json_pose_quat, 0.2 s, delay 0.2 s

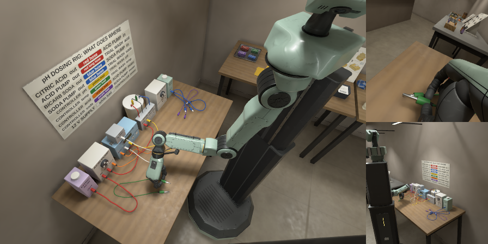R 460 -171 912, -11 21 -97, 88 47 1, 1, tips 22 40 128, 25 67 131, 8 54 76, -13 52 67. Base. Camera 629 222 1976, -37 -50 -78, -82 57 3
{"arm": {"position": [0.460, -0.171, 0.912], "rotation": [0.100, -0.509, -0.853, -0.064], "gripper": 0.001, "thumb": [0.022, 0.040, 0.128], "index": [0.025, 0.067, 0.131], "middle": [0.008, 0.054, 0.076], "ring": [-0.013, 0.052, 0.067]}, "base": [0.000, 0.000, 0.000]}

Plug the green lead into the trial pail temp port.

{"arm": {"position": [0.395, -0.185, 0.967], "rotation": [0.118, -0.678, -0.723, -0.064], "gripper": 0.000, "thumb": [0.023, 0.050, 0.124], "index": [0.026, 0.058, 0.126]}}
